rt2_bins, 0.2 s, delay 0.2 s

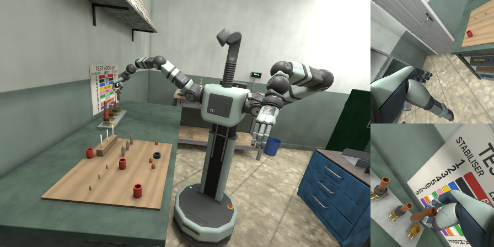R 237 -771 197, 0 0 -100, 61 -79 0, 12, tips 13 24 104, 20 49 105, 6 49 106, -9 36 48. L 504 265 243, 0 0 -100, -100 0 0, 81, tips 13 10 103, 18 -89 104, 3 -89 105, -11 -90 102. Base. Camera 1087 291 455, -83 -44 -34, -50 86 11

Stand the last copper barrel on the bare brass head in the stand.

0 117 114 109 127 128 126 255 128 128 128 128 128 128 128 128 128 128 128 128 128 128 128 128 128 128 0 128 128 128 128 128 128 128 128 128 128 128 128 128 128 128
